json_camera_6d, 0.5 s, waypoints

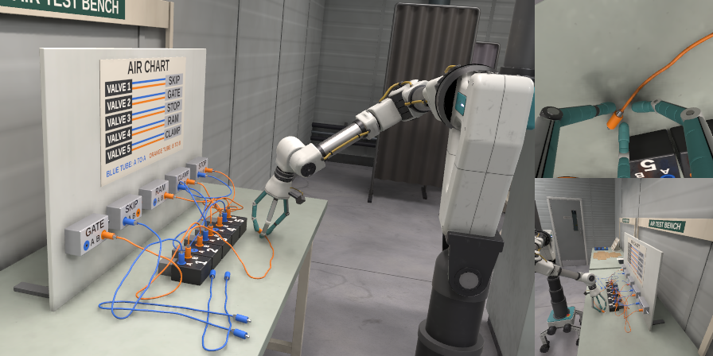R -16 171 1628, -31 85 43, -86 -6 -50, 26, tips 0 -20 199, 17 9 199, -16 9 199. Base. Camera 607, 7 -96 -26
{"arm": {"position": [-0.016, 0.171, 1.628], "rotation": [0.398, 0.523, -0.753, -0.864, -0.063, -0.500], "gripper": 0.026, "thumb": [0.000, -0.020, 0.199], "index": [0.017, 0.009, 0.199], "middle": [-0.016, 0.009, 0.199]}, "base": [0.000, 0.000, 0.000]}

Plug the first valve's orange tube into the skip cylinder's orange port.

{"arm": {"position": [-0.017, 0.174, 1.629], "rotation": [0.398, 0.523, -0.754, -0.864, -0.063, -0.500], "gripper": 0.010, "thumb": [0.000, -0.010, 0.199], "index": [0.010, 0.006, 0.199], "middle": [-0.009, 0.006, 0.199]}, "base": [0.000, 0.000, 0.000]}
